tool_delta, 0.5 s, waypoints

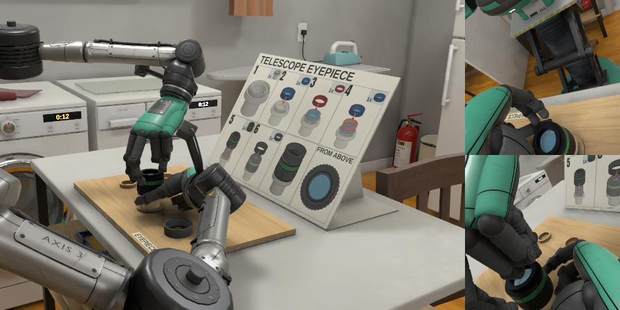R -135 355 919, -82 44 35, 39 1 92, 42, tips 15 8 124, 15 87 126, 7 44 68, -10 41 59, -22 41 54. L -140 313 922, -1 100 1, 49 0 87, 58, tips 15 -10 125, 24 -83 126, 6 -83 125, -10 -40 59, -22 -40 54. Camera 398, 1 29 96, 100 -3 0

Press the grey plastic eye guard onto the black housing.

R500500411499501500502t500497500m500500506r500499507l500499505 L453474474500500499502t500501500i500499500m500500500r500500507l502501505
